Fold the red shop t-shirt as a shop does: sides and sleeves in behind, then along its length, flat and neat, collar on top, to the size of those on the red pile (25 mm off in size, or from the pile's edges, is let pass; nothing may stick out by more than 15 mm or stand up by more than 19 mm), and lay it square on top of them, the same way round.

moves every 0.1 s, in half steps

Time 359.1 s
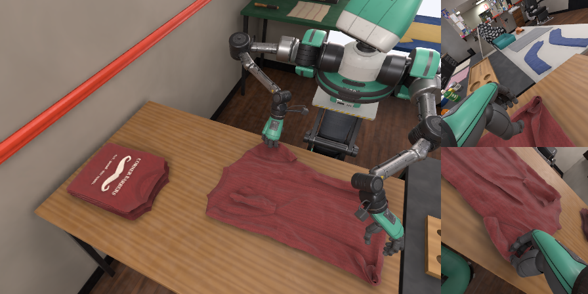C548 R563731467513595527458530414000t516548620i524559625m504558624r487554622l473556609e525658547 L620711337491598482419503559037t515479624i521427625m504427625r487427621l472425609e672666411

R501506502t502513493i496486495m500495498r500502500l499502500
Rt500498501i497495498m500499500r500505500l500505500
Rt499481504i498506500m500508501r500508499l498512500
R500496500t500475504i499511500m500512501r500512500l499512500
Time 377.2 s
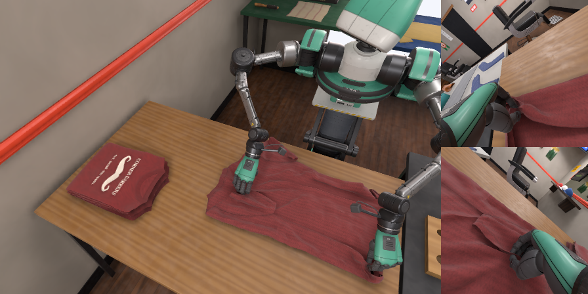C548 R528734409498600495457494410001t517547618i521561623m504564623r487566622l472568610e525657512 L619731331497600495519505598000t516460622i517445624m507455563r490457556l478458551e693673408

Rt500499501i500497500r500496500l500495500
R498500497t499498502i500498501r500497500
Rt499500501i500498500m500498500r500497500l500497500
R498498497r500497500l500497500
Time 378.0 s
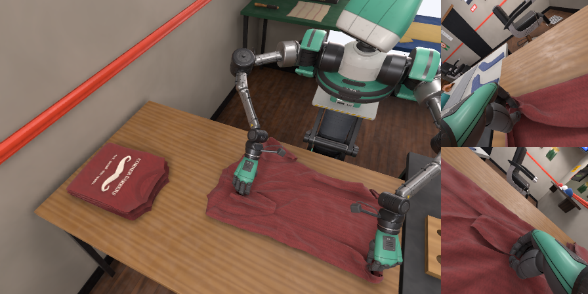C548 R527734407498600495456494410000t517545620i521559624m504559624r487559621l472561610e525657511 L619731331497600495519505598000t516460622i517445624m507455563r490457556l478458551e693673408

Rt502517492i500489496m500494498r500499500l500498500
R498500497r500498500
R498500497t502519490i499486495m500494498l500498500
Rt502519490r500498500
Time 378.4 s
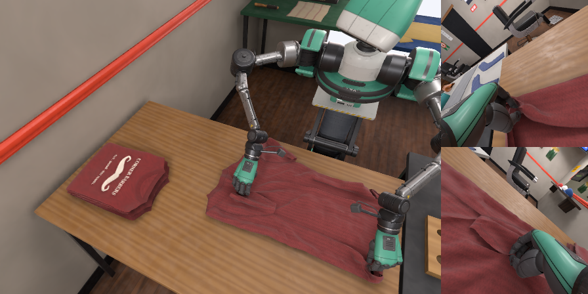C548 R527734407498600495457494410000t517548620i521558624m504557623r487557622l472559610e526657510 L619731331497600495519505598000t516460622i517445624m507455563r490457556l478458551e693673408

R499500498l500498500
Rt502519490i499485494m500494498r500498500
Rt503521488i499484493m500493497l500498500
Rt503522488i499483494
Rr500499500
Ri498483493m501493498
Rt502522488i497482493r500498500l500499500
R500500500
Ri497482492m501492497l500498500
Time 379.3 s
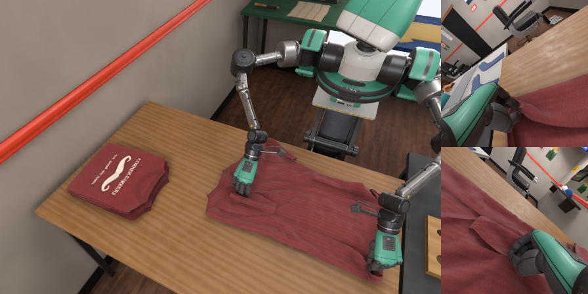C548 R527734406497600495456494410000t517549620i523558625m504555624r487553622l472555610e526657510 L619731331497600495519505598000t516460622i517445624m507455563r490457556l478458551e693673408

Rt502523487i497481492r500499500
R500500500r500499500
R500496500
R501492497t502524486m501491496r500499500l501499500e501492497
R501488497498500501500e501490497
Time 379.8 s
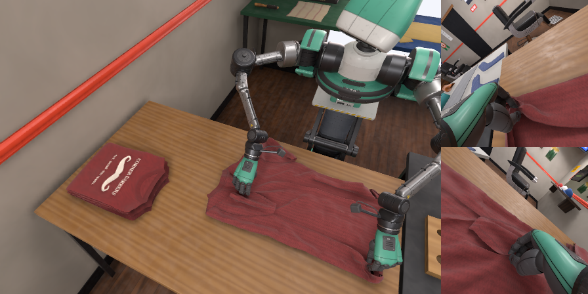C548 R527733406497600494457494410000t517549621i523558625m504555625r487552622l472554610e526657510 L619731331497600495519505598000t516460622i517445624m507455563r490457556l478458551e693673408

R501484497
R501480497m500491496
R501478497498500501500
R502478496
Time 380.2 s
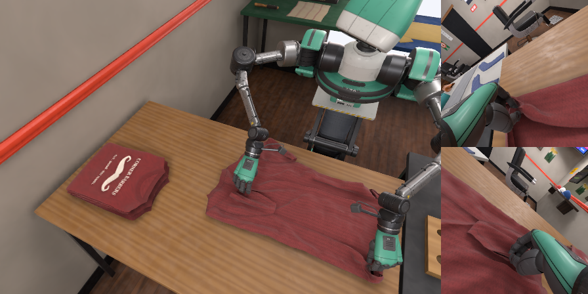C548 R527729406497600493457492410000t517549621i523558625m504555625r487551622l473553610e526655510 L619731331497600495519505598000t516460622i517445624m507455563r490457556l478458551e693673408

R502478496498502501500
R502480496
R501480497498500501500
R501480497
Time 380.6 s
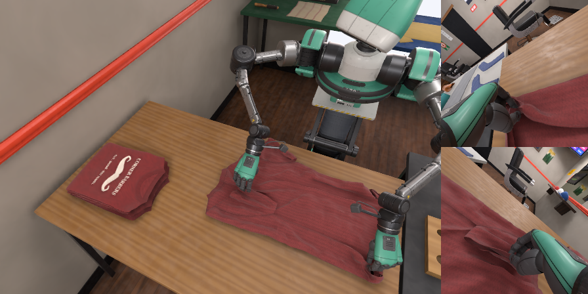C548 R527725405496600492456491411000t517549621i523558625m504555625r487551622l473553610e525654510 L619731331497600495519505598000t516460622i517445624m507455563r490457556l478458551e693673408

R501480497498500501500
R501484497
R501486497498500501500
R501490497
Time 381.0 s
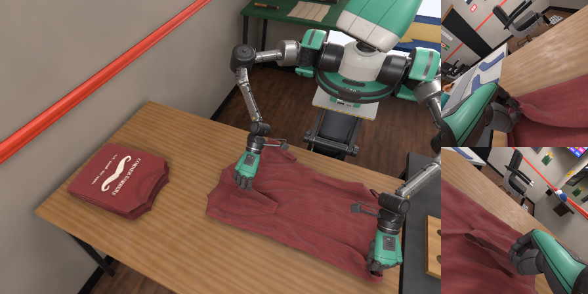C548 R527722404495600491456490411000t517549621i523558625m504555625r487551622l473553610e525653511 L619731331497600495519505598000t516460622i517445624m507455563r490457556l478458551e693673408

hold
hold
R500494500 L500496500
R501488497 L501494502
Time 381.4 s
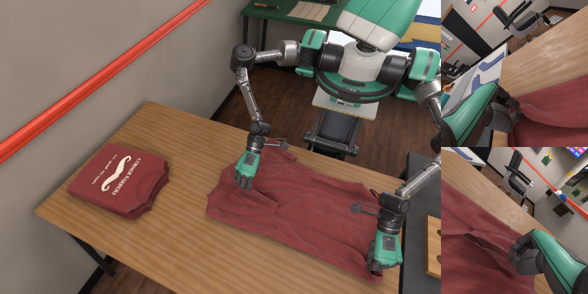C548 R527721404495600491456490411000t517549621i523558625m504555625r487551622l473553610e525653511 L619730331497600495519505598000t516460622i517445624m507455563r490457556l478458551e693673408

R499484496 L501492502498500501500
R501484494 L501492502
R502482496 L501490502498500501500
R501480494498500501500 L501490502497500499500
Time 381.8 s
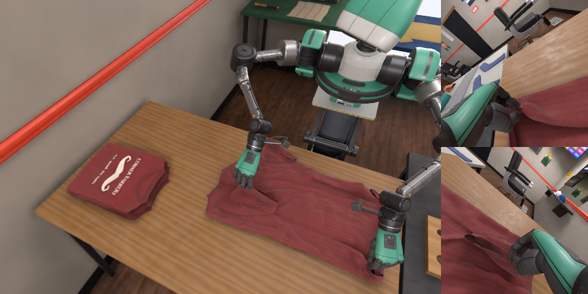C548 R527717403495599491456490411000t517549621i523558625m504555625r487551622l473553610e526652510 L619729331497600494519506598000t516460622i517445624m507455563r490457556l478458551e694672408

R501480494 L503490501497500499500
R501478494498500501500e502488499 L501490502498500501500i506530484
R503476493498500501500e502488499 L504488502497500502500
R503474493496500501500e502488499 L504488502t504470484
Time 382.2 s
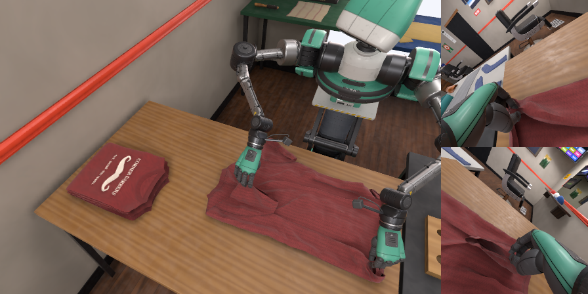C548 R528713401495599490456488411000t517549621i523558625m504555625r487551622l473553610e526650510 L620726331496600492519509598000t516460623i516446624m507455563r490457556l478458551e696671408

R503476493 L504490502498500501500t504469484i506530483
R502474492497500502500 L502488503497502502500
R502474492 L505490504
R503474493497500502500 L505490504496502501500t504468484
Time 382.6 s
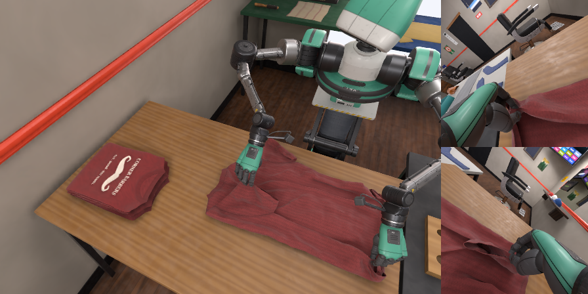C548 R528707399493599487457486411000t517549621i523558625m504555625r487551622l473553610e526648510 L620724332495599490519511598000t516460623i517446624m507455563r490457556l478458551e698671408

R503474493496500501500 L505490504
R503474493496500501500 L503490505497502502500
R500472493497500502500 L504488507497502502500i506531482
R503474493495500503500 L506490506
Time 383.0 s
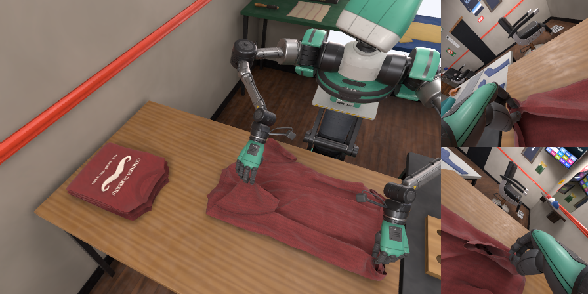C548 R528702398492599485457483411000t517549621i523558625m504555625r487551622l473553610e526647510 L621722333494599487521514597000t516459623i517445625m507455563r490457556l478458551e701670408

R504474492494500502500 L506490506497504499500i506532482
R503476493492500503500 L506492506496504501500
R503476493493500504500 L507492507496504501500t504468483
R504478495495500503500 L506492508497504502500
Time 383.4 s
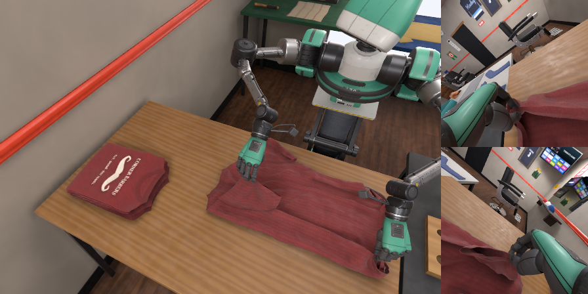C548 R529697396490597480457477412000t517550621i523558625m504555625r487551622l473553610e526646510 L622721334493599485523516596000t516460623i517445625m507455563r490457556l478458551e704670408

R504478495494500502500 L506492508497504502500
R504480495494500502500 L506494506
R504482495495500503500 L504494507498504501500
R502484496495500503500 L506494506498504501500
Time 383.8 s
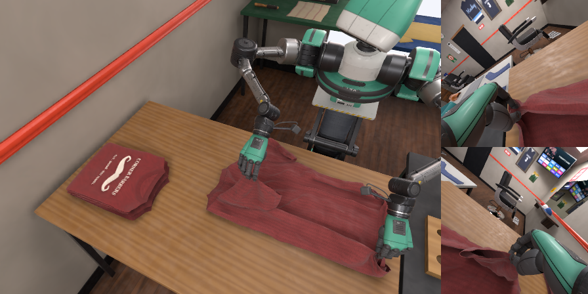C548 R529693395488596476458473413000t517550621i523558625m504555625r487551622l473553610e526646511 L623719335492598483525518595000t516460623i517445625m507455563r490457556l478458551e707670409

R502484496495500503500 L506494506498504501500
R502486496495500503500 L503496505497502499500
Re502490499 L502496503
hold
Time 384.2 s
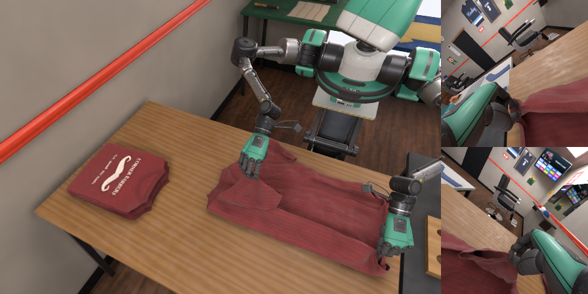C548 R530691394487596474458470414000t517550621i523558625m504555625r487551622l473553610e527645511 L624719336492598482527520594000t516460623i517445625m507455563r490457556l478458551e709670409

hold
hold
hold
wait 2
R504502507497500499500 L501502502498500501500
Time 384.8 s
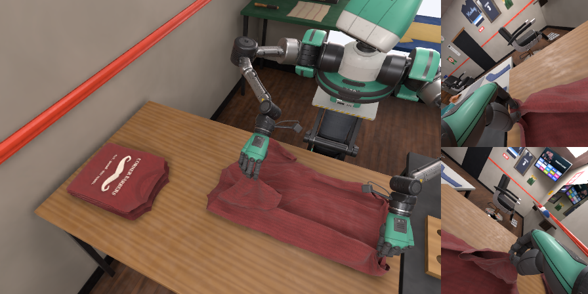C548 R530691394487596474458470414000t517550621i523558625m504555625r487551622l473553610e527644511 L624719336492598482527520594000t516460623i517445625m507455563r490457556l478458551e709670409

R509508513 L503502505497502502500
R511512517497500502500 L504502509497502502500
R512512518495500503500 L504502509497502502500
R513514520494500502500 L506504508497500502500
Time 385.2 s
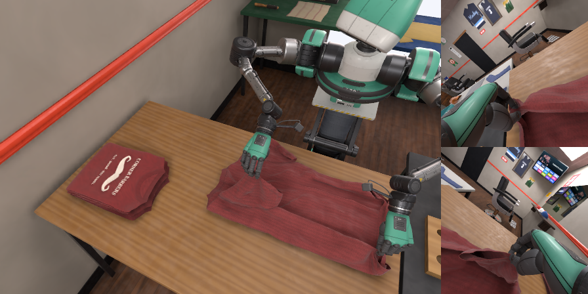C548 R532694398485594470459467415000t517550621i523558625m504555625r487551622l473553610e526646514 L625719337490597480527522594000t516460623i517445625m507455563r490457556l478458551e712671410

R513518520496500501500 L505504511497500502500
R514520522497500502500 L505504511494502502500
R515520523495500503500 L505506511495502503500
R515522523494500502500 L507506510497502502500e512498504
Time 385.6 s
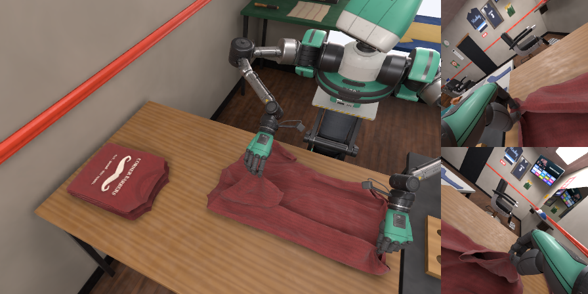C548 R535698402484593467459463416000t517550621i523558625m504555625r487551622l473553610e524649518 L626721340488597477528526593000t516460623i517445625m507455563r490457556l478458551e715672410

R515524523494500502500 L505506511497502502500e512496504
R515526523492498503500 L505506511494502502500
R514530522493498504500 L506508513
R513528520495500503500 L505506511497502502500
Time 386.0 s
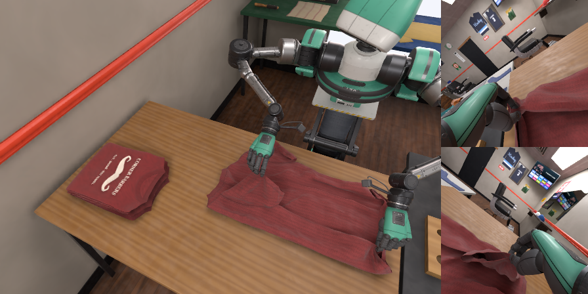C548 R538704406482591462461458418000t517550621i523558625m504555625r487551622l473553610e524652521 L627722342487596474528529591000t516460623i517445625m507455563r490457556l478458551e717672411

R513528520494500502500 L505508511497502502500
R513530520492500503500 L507510510
R512530521492500503500 L507508510497502499500
R510532519495500503500 L505508511
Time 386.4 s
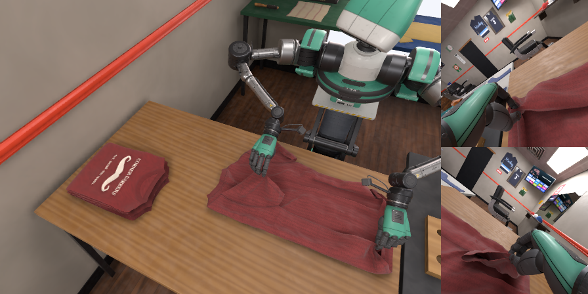C548 R540710410480589458461453420000t517550621i523558625m504555625r487551622l473553610e523656524 L628724344486595472530531590000t516460623i517445625m507455563r490457556l478458551e719673412

R511532517495500503500 L505508511496502501500
R510532515495500503500 L505510511497502502500
R510532515494500502500e499512503 L506510508498502501500
R510532515494500502500e500510500 L506508508498502501500
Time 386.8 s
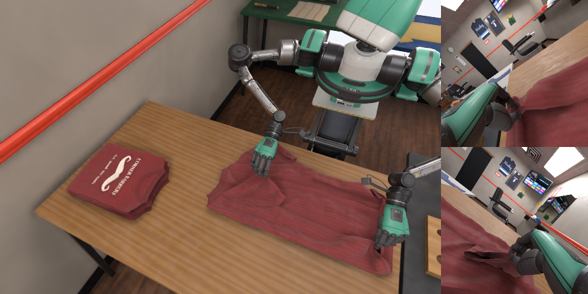C548 R542717413479586454462450422000t517550621i523558625m504555625r487551622l473553610e523660525 L629726346485594470531533589000t516460623i517445625m507455563r490457556l478458551e721674413

R509532513495500503500 L504508509497504499500
R506530513495500503500 L503508508
R505528511495500503500 L503508508
R504526509494500502500 L504506507
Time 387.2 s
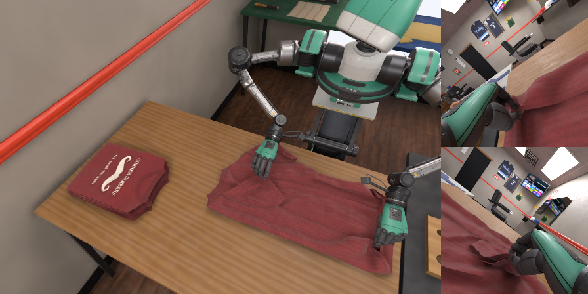C548 R543723416477584451463446424000t517550621i523558625m504555625r487551622l473553610e523663525 L629728347485594470532534588000t516460623i517445625m507455563r490457556l478458551e723675414

R506524508 L504506507500502500500
R504522507497500502500 L503506505
R503518505 L501506504
R502512503498500501500
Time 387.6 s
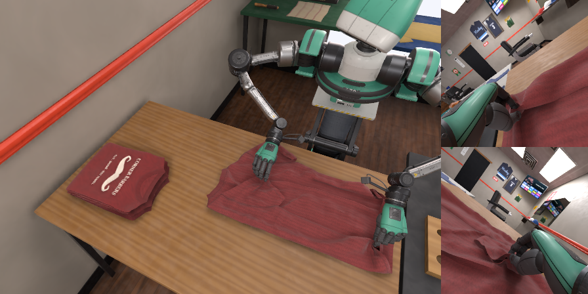C548 R544727417476583449464444426000t517550621i523558625m504555625r487551622l473553610e523665525 L630729348484594470533534588000t516460623i517445625m507455563r490457556l478458551e724675414

hold
hold
hold
R500500500502500499500 L501500497
R499504498 L498504494501500497500
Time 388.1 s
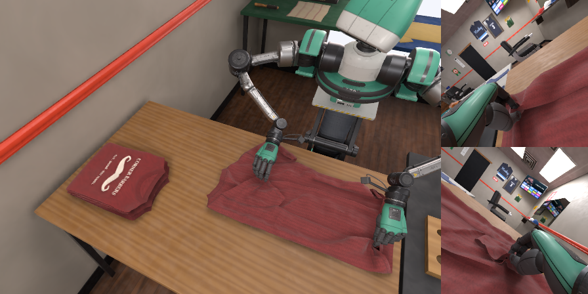C548 R544728417476583450464444426000t517550621i523558625m504555625r487551622l473553610e523666525 L630729348485594470533534588000t516460623i517445625m507455563r490457556l478458551e723675414

R499506498503500498500 L497506492502500496500
R500506500505500497500 L496506491503500498500
R500504500506500498500 L496506491503500498500
R500504500t502523487 L497504492503500498500
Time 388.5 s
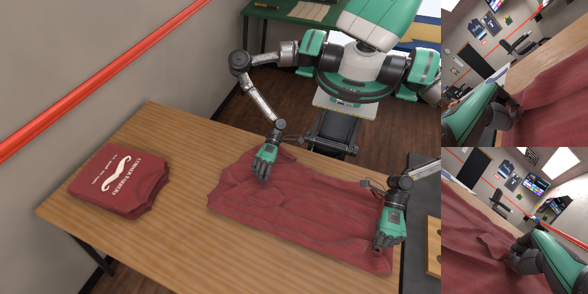C548 R544729417477585452463447424000t517550621i523558625m504555625r487551622l473553610e523665524 L629731346487595472534531589000t516460623i517445625m507455563r490457556l478458551e721675414

Rt501514492i497486494m501495497r500502500l499502500 L499502496t502476489i504524488m500500502r500501502l501501501
R498502501t499497500i498495498m500501499r500506500l500505500 Lt500493497i501508496m500500504r500500504l501503503
Rt498485504i498501500m500505501r500508500l500508500 Lt499506501i499496500m500502508r500502507l500501505
Rt498482504i499502500m500506501r500507500l500507500 Lt499508501i499494500m500501508r500501505l500501504
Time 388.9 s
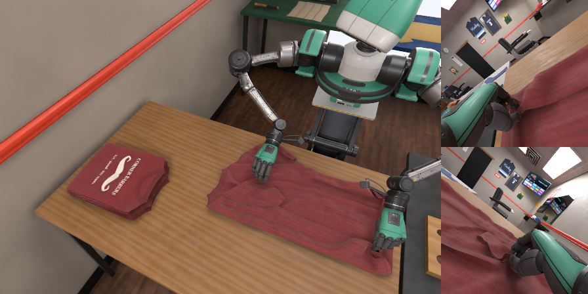C548 R544730417477585453463447423000t516545621i521558625m504557625r487557621l473558610e523665524 L629731346487595473534530589000t516461623i516444624m507456567r490458560l478460554e721675413

Rt499484504i499503500l500505500 Lt499508501i499494501
Rt500494501i500502500 Lt499504501i499497501r500500502l500500502
Rt500499500 Lt500501500m499500502r500500502
Rt500500499i500502500m500502500r500503500l500502500 Lt500503500i499497500r500500502l500500502
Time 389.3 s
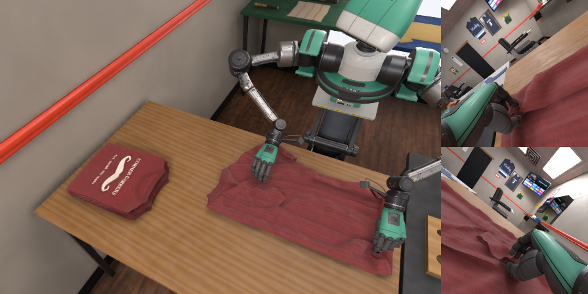C548 R544730417477585453463447424014t515532625i521561625m504561625r487561621l473563610e523665524 L629731346487595473534530589005t515468624i515439626m506457574r490459564l478460558e721675413

Rt500495500i500506500m500506500r500506500l500506500 Lt500505500i499495500
Li500495500r500501501l501500501
Li500497500l501500501
Rm500501500 Lr500501501
Ll500501501
hold
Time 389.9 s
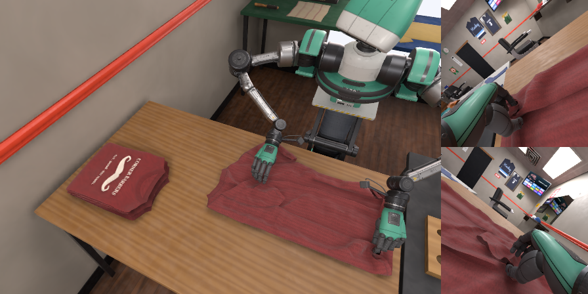C548 R544730417477585453463447424025t515527625i521567625m504567625r487567622l472569610e523665524 L629731346487595473534530589013t515473624i515434625m506456574r490460566l478461560e721675413

hold
R501488502503500498500t500495500i500505500m500505500r500505500l500505500 L500488500502502499500t501505500i500495500
R502476503507500496500t500491500i500509500m500509500r500510500l500509500 L501474502503504498500t501509500i500490500
R505468504509500496500e498476508 L501464504503506498500t500508500e505476497
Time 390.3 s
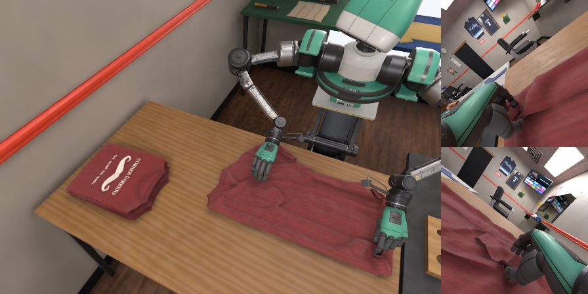C548 R544727417479587455462450422037t515521625i521573625m504573625r487574622l472576610e523664525 L629728346487596474536529589022t515479624i516427626m506456574r490460566l478461560e721674413

R506468508509500496500e498476508 L502462506502506496500
R505466511511500495500 L502460506502508496500
R506468513513500494500 L503464508504508495500
R506470513514500493500 L502462511507510496500
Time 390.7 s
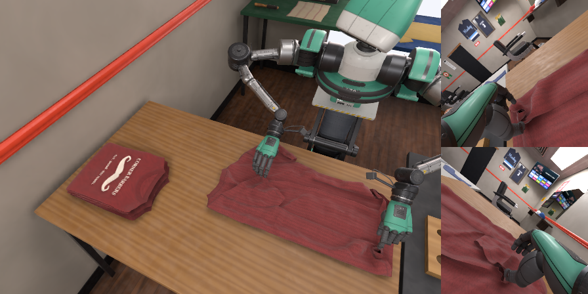C548 R546720420482591463460459418042t515518625i521576625m504576625r487577622l472578610e523660528 L629720348489597477541526587027t515482624i515424625m506456574r490460566l478461560e723670413

R505474518516500492500 L504466514507512496500
R505474523518500491500 L505466523507516493500
R509476528519500490500 L509466532507518493500
R509476535521500491500 L511466538509520492500
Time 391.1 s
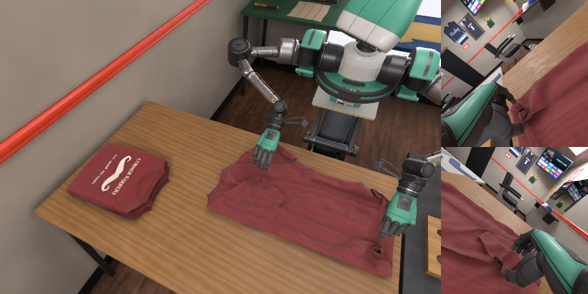C548 R547715425489596475458473413042t515518625i521576625m504576625r487577622l472578610e523656531 L631713353491598483552519583027t515482624i515424625m506456574r490460566l478461560e726666414

R512478540522500490500 L513470544509520492500
R511480543524502489500 L514470551509522492500
R513484544524500489500 L516474554511522491500
R513488544524500489500 L516478557511522491500e525480512
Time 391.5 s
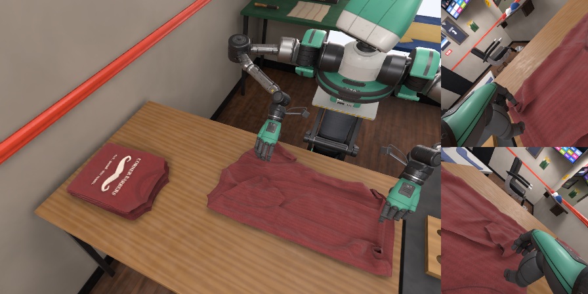C548 R550712435496600491457490410043t515518625i521576625m504576625r487577622l472578610e523654536 L634708364496599490565510575027t515482624i515424625m506456574r490460566l478461560e731662416

R513492544523500487500 L516486557512520492500
R511496543521500488500 L517492551511516495500
R510498541521500491500 L518496548511514495500
R512500540521500491500 L518498546509514496500
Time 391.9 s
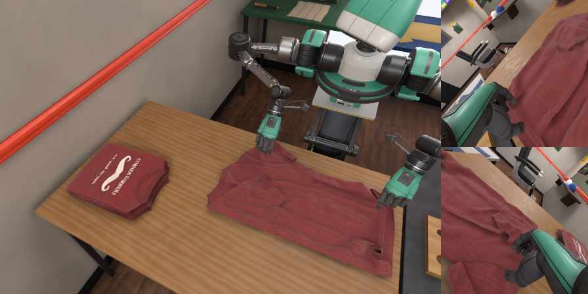C548 R553711445503600507457507410043t515518625i521576625m504576625r487577622l472578610e524654540 L637706375499600498574502567027t515482624i515424625m506456574r490460566l478461560e736660419

R511500538521500491500e501494509 L517498544509512496500
R511502538518500491500e502492511 L515500545509512496500
R510502537516500492500 L517500544508510497500
R509506535516500492500 L516500542507508496500
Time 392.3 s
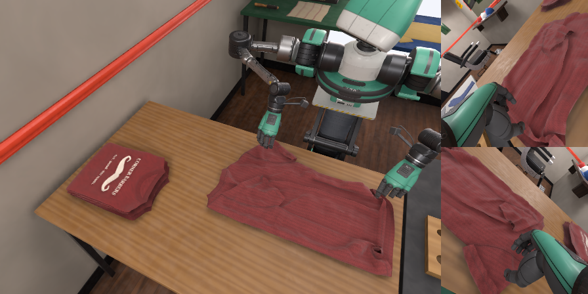C548 R556712453510598519458521412043t515518625i521576625m504576625r487577622l472578610e524653543 L641706385501600503579497561027t515482624i515424625m506456574r490460566l478461560e740659422

R509506532514500493500 L514498539507508496500
R508506531513500494500 L513498534508508497500
R507506529513502494500 L515500533508506497500
R508506526511500495500 L513500530505504497500
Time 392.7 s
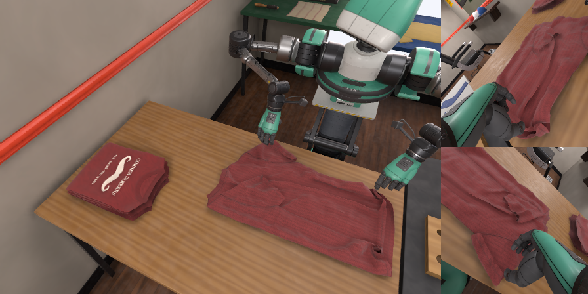C548 R557713460514595528458532415043t515518625i521576625m504576625r487577622l472578610e525654545 L644706393504600508582492557027t515482624i515424625m506456574r490460566l478461560e743659425

R507506522509500496500 L510500527503504498500
R503504512 L505500516
hold
hold
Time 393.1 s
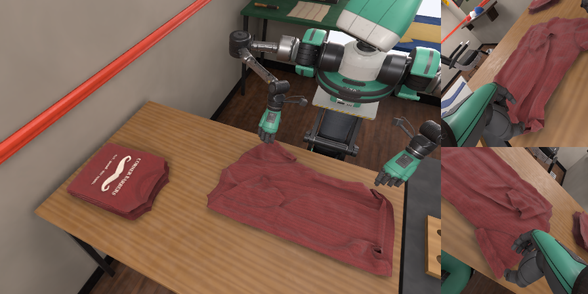C548 R558714462515594531459534416043t515518625i521576625m504576625r487577622l472578610e525654546 L645706395504600509583491555027t515482624i515424625m506456574r490460566l478461560e745659426

hold
hold
B499500500
B490500500
B477500500
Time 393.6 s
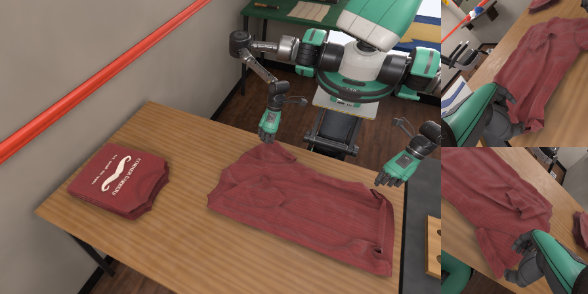C548 R558714463516594531459535416043t515518625i521576625m504576625r487577622l472578610e525654547 L645707396505599509583491555027t515482624i515424625m506456574r490460566l478461560e745659427

B467500500
B469500500
B482500500
hold
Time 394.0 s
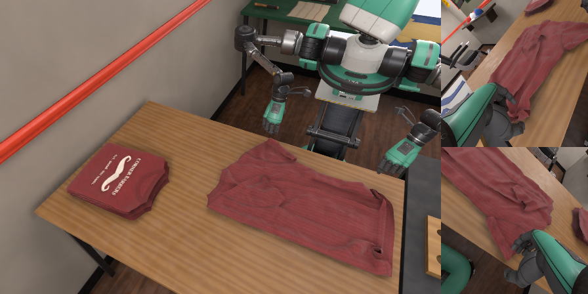C548 R565713476515594530459533415043t515518625i521576625m504576625r487577622l472578610e531654557 L652705409504600508583492556027t515482624i515424625m506456574r490460566l478461560e751659437

hold
hold
hold
hold
